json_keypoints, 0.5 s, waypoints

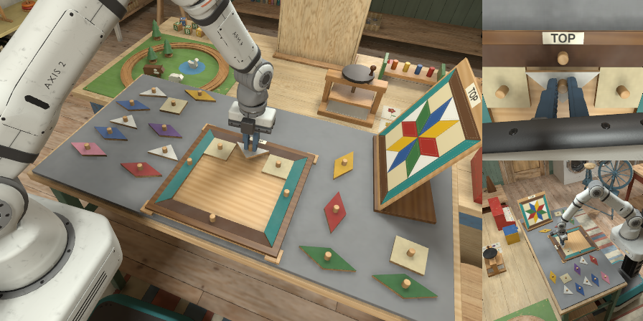R 535 -268 55, -1 0 -100, 0 -100 0, 12. Camera -98 -437 680, 66 21 -72, 30 -95 1
{"arm": {"points": [535.3, -267.9, 174.7, 534.6, -252.1, 54.6, 534.6, -284.4, 54.7]}}

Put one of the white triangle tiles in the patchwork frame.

{"arm": {"points": [537.1, -268.9, 163.2, 536.4, -255.7, 43.1, 536.4, -282.6, 43.2]}}
